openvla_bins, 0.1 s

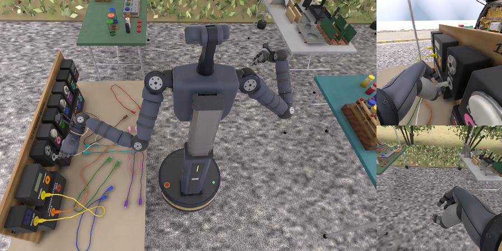R 429 -414 1457, -56 34 76, 27 -79 55, 13, tips 15 27 124, 16 67 126, 6 43 74, -10 40 66, -22 39 60. L -660 155 1147, -64 60 47, -14 -70 71, 3, tips 16 -34 124, 16 -59 125, 6 -45 63, -10 -43 57, -22 -41 51. Base. Camera 2057, 6 -56 -82

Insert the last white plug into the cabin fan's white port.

128 128 128 128 128 128 34 128 128 128 128 128 128 128 128 128 128 128 128 128 128 128 127 128 129 128 125 127 0 128 128 128 128 129 128 128 128 128 128 128 128 128 128 128 128 128 128
